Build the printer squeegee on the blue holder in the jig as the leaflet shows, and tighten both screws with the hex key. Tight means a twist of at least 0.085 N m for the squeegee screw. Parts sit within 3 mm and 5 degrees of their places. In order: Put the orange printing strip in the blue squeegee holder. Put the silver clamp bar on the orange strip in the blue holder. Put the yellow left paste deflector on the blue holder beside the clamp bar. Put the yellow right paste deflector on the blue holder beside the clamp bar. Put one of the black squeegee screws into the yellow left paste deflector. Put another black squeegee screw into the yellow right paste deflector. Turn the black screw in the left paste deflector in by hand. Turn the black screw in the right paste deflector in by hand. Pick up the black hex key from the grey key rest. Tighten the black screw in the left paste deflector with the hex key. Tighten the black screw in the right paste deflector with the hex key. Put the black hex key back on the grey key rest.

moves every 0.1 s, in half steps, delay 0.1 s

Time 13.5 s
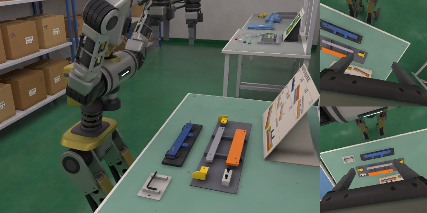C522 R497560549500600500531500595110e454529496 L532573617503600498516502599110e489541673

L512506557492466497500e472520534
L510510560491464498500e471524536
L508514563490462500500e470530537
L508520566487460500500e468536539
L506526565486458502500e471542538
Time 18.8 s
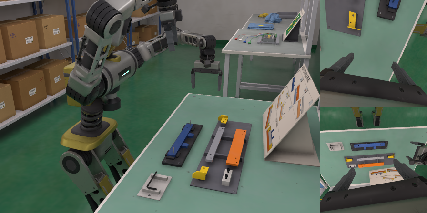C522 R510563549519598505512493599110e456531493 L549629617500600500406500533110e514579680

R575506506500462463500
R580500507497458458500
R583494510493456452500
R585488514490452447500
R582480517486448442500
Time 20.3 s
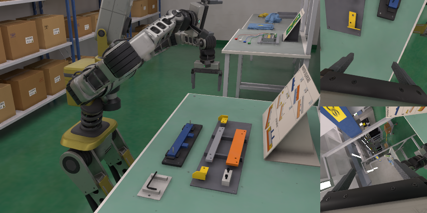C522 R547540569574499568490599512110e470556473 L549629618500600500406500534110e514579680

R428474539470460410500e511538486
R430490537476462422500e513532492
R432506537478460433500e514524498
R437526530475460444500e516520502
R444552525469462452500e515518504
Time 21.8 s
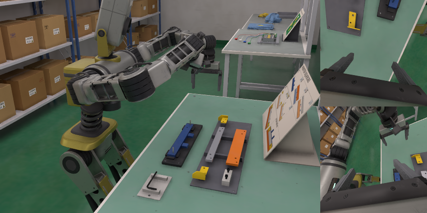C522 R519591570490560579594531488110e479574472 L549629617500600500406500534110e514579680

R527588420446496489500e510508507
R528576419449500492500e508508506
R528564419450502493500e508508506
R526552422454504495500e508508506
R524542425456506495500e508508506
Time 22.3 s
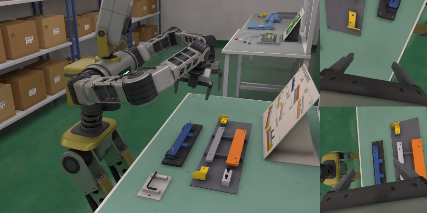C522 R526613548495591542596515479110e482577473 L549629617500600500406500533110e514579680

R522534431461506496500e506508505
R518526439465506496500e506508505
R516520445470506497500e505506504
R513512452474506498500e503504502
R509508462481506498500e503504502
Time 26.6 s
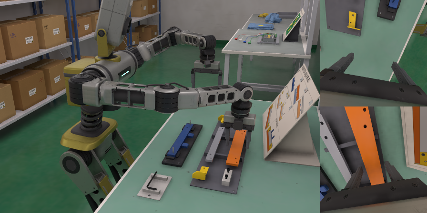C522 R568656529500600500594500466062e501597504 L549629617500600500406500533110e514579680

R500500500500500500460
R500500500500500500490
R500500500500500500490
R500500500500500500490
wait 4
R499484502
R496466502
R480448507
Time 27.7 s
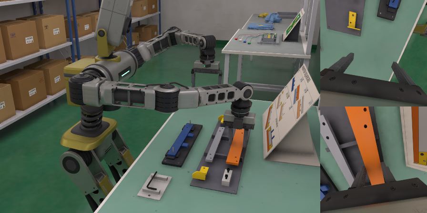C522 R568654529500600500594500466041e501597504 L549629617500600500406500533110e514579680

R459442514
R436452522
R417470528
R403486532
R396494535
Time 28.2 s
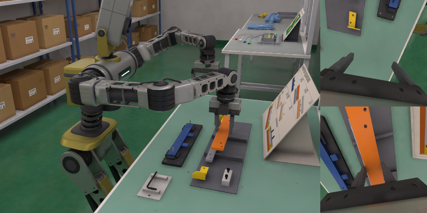C522 R553642534501600500594499466041e496590492 L549629617500600500406500534110e514579680

R392498537
R395500536
R408502533
R420506527
R430510523
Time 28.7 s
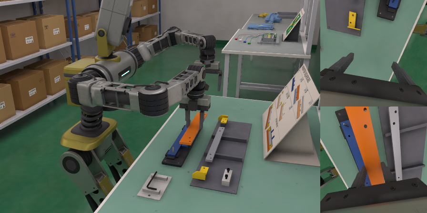C522 R527642544501600500594499466041e491590481 L549629617500600500406500533110e514579680

R440514520
R457520518
R473524512
R486516505
hold
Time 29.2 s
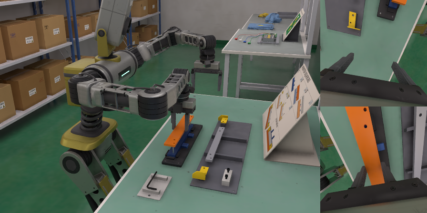C522 R514647548500600500594500466041e490592480 L549629617500600500406500533110e514579680

hold
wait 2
R500502500
R498506499500498500500
R498508499
R500508500
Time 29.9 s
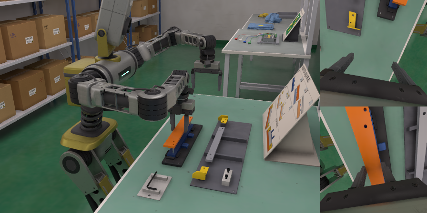C522 R514648548500600500594500467041e490593480 L549629617500600500406500534110e514579680

R500510500
R500512500
R500514500
R500516500
R502518501
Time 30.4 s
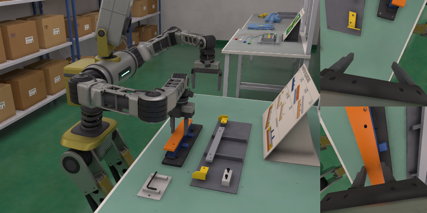C522 R514652548500600500594500467041e490594480 L549629617500600500406500534110e514579680

R500518500
R500512500
R500506500
hold
hold
R500502500500500500515
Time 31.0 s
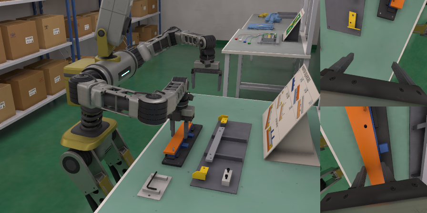C522 R514655548500600500594500467041e490596480 L549629617500600500406500534110e514579680

hold
hold
hold
R500492500e502488504
R500478500
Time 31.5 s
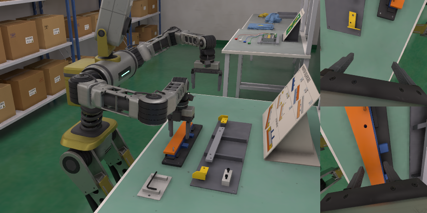C522 R514655548500600500594500467056e490597480 L549629617500600500406500533110e514579680

R512460497
R530446490
R554450481500500500496
R579464474
R593482470500500500497
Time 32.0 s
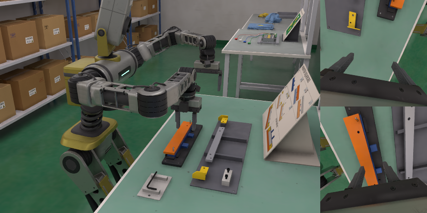C522 R522644545500600500594500467052e490590480 L549629618500600500406500533110e514578680

R597492468
R588500469
R575506474498500499500
R557514480
R540520487
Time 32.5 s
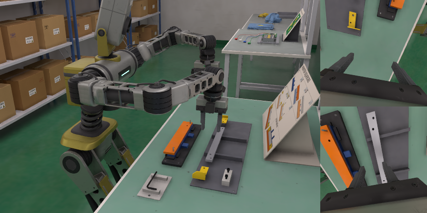C522 R545643537500600500594500467049e494590486 L549629617500600500406500533110e514578680

R522518491
hold
R502502501
hold
hold
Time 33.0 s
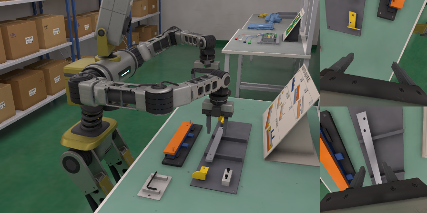C522 R549646536500600500594500467049e495592488 L549629617500600500406500534110e514578680

hold
R500512500
R500526500
R500536497
R500536497
R500532500
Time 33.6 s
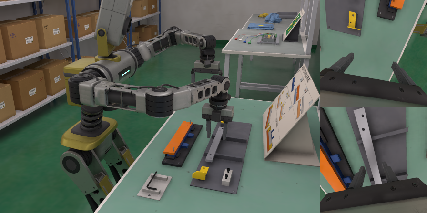C522 R549651535500600500594500467049e495594488 L549629617500600500406500533110e514578680

R500526500
R499516502
hold
R500500500
R500500500500500500460
R500500500502500501460
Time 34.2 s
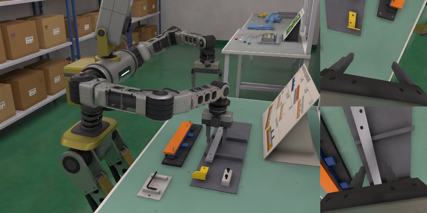C522 R549656536500600500594500467049e495597488 L549629617500600500406500533110e514578680

R500500500502500501462
hold
hold
hold
R500484500
R497466500
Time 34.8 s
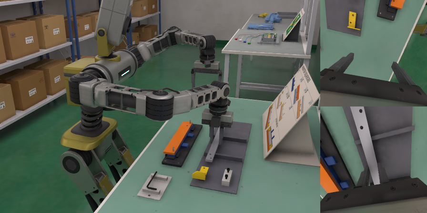C522 R549656536500600500594500467023e495597488 L549629617500600500406500533110e514578680

R484448505
R463440512
R439450522
R417470528
R408488533
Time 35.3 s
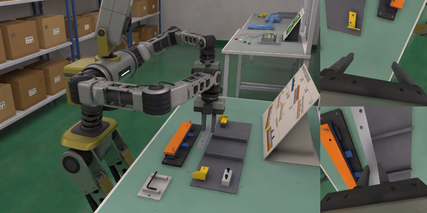C522 R539643539500600500594500467023e493591485 L549629617500600500406500533110e514578680

R409500532
R420508527
R434516521
R456522515
R474524511
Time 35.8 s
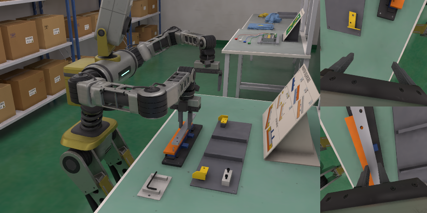C522 R518645546500600500594500467023e490591480 L549629617500600500406500533110e514578680

R488516506
hold
hold
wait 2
R501502498
R501506498
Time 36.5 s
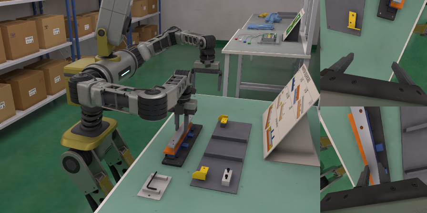C522 R516648547500600500594500467023e490593480 L549629617500600500406500533110e514578680

R498508499
R498508499
R500508500
R500510500e502500501
R500514500e502500501
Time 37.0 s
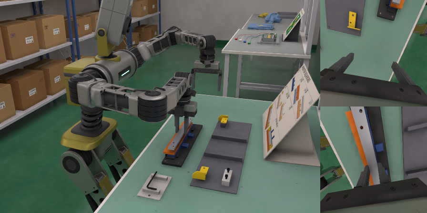C522 R516650547500600500594500467023e490594480 L549629617500600500406500533110e514578680

R500516500
R500512500
R500506500
hold
hold
R500502500500500500515
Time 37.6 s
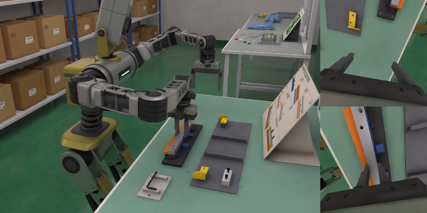C522 R516653547500600500594500467023e490595480 L549629618500600500406500533110e514579680

hold
hold
hold
R500498500 L501500498500500500494
R500486500 L508504489
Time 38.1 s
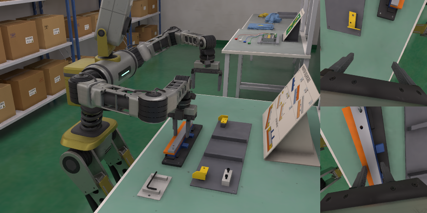C522 R516653547500600500594500467038e490595480 L549629617500600500406500534106e514579680

R502470497 L515508476500500500485
R504456481 L527512458
R509450462 L537516440500500500475
R514458438 L545522426e550480427
R518472419500502500504 L548526423500500500484e549486422
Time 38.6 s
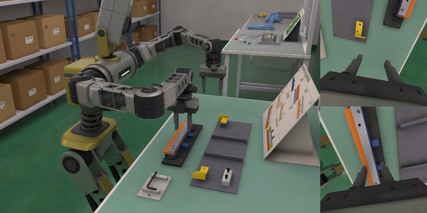C522 R517643541500600500594500467038e488590477 L556632607500600500406500534064e521577672

R521486406 L544526431
R522496401 L536528442
R523500400 L530532453
R524500398498500499504 L524536461
R523502400 L516536475
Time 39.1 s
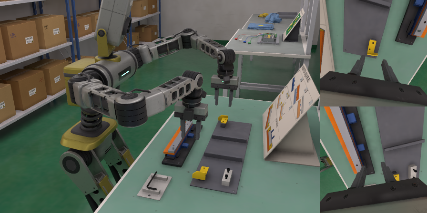C522 R523641516500600500594500466046e475590464 L566640591500600500406500533048e531576654

R520502403 L510530487
R519502412 L504516495
R516502425
R515506434 L500500500
R513510442
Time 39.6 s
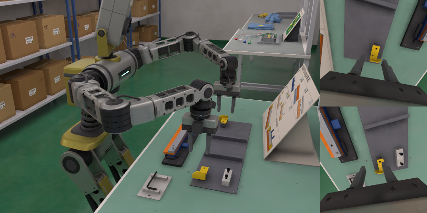C522 R528641492500600500594500466046e465591457 L567645588500600500406500534048e533579650

R510516457
R506518472
R502512487
hold
hold
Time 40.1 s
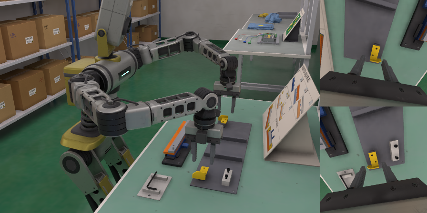C522 R530645484500600500594499466046e463593456 L567645588500600500406500534048e533579650

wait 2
R503512500 L497512500
R503526500502498501500e503502502 L497526500
R503536500 L497534500
R503536500 L498536499
R500534500 L498534499
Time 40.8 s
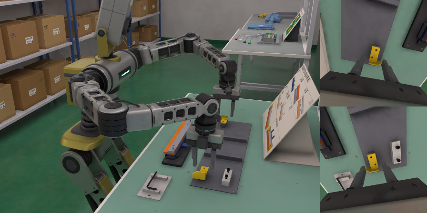C522 R530650484500600500594500467046e463594456 L567651588500600500406500534048e533581650

R500528500 L498526499
R500516500 L500514500
hold
hold
R500500500500500500460 L499500502502500501460
R500500500500500500460 L500500500502500501460
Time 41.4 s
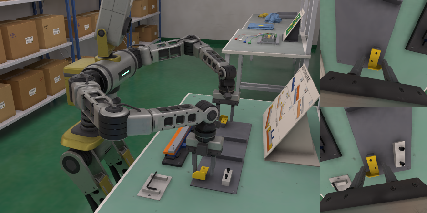C522 R530655484500600500594500467046e464596456 L567655588500600500406500534048e534583650

R500500500500500500460 L500500500500500500460
R500500500500500500490
R500500500500500500490
R500500500500500500490
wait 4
R500486500 L500486500
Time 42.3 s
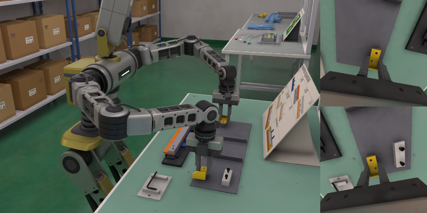C522 R530655484500600500594500467023e464596456 L567655588500600500406500534023e534583650

R499472502 L498472499
R490456513 L484458495
R478450529 L466452489
R464458551 L440458480
R451474568 L420472477e492472504
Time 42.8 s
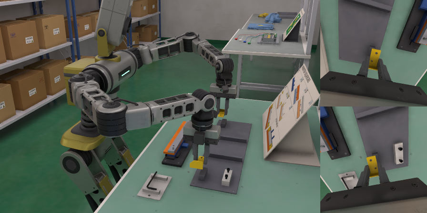C522 R527646488500600500594500467023e463593456 L562646586500600500406500533023e533580651

R444486578 L408486473
R441492578 L406492472
R445498574 L412498474
R451502568 L420502477
R458508559 L430508480
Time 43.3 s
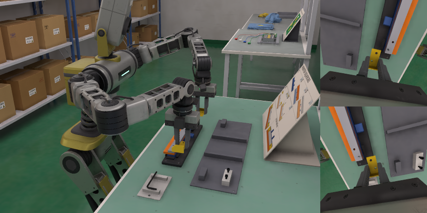C522 R513643508500600500594500467023e462592456 L538643580500600500406500534023e532575650

R467512548e516500509 L443512482
R478518533e511498506 L461518488
R486520519e510504507 L478520493
R493514510 L490514497
L497504498
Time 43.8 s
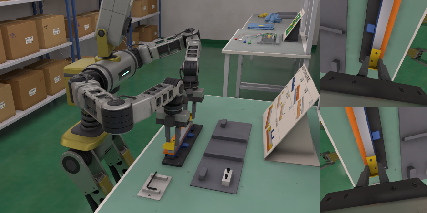C522 R506647518500600500594500467023e466592458 L526647576500600500406500533023e533575646

hold
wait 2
R500506500 L502506501500498500500
R500512500 L502512501
R500512500 L502512501
R500510500 L500510500
